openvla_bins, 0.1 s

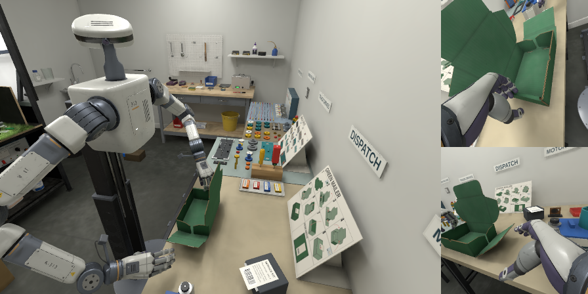R -232 395 789, 32 18 93, 94 -17 -29, 96, tips 15 -12 123, 21 104 125, 4 106 125, -13 107 121, -27 102 104. L -91 213 1148, 1 89 45, -48 -39 79, 34, tips 15 -21 125, 21 -74 125, 4 -68 124, -12 -73 121, -28 -75 109. Base. Camera 812, 1 -88 -47

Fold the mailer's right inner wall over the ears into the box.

128 129 129 129 128 128 201 128 135 129 128 123 129 128 123 128 128 123 128 128 123 131 128 128 128 128 128 128 102 128 128 128 128 128 128 128 128 128 128 128 128 128 128 128 128 128 128
